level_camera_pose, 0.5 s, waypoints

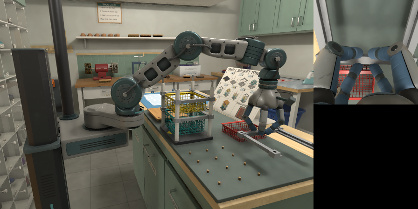R 390 297 718, 0 100 0, -89 0 45, 26, tips 0 -21 155, 19 0 155, 0 24 154, -22 0 156. Base. Camera 391, 0 26 96, 100 1 0
R597574429500600500411500545026t500500500i500500500m500500500r500500500 B500500500

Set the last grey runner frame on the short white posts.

R571532436500600500448500586011t499521489i472498483m496473484r535498476
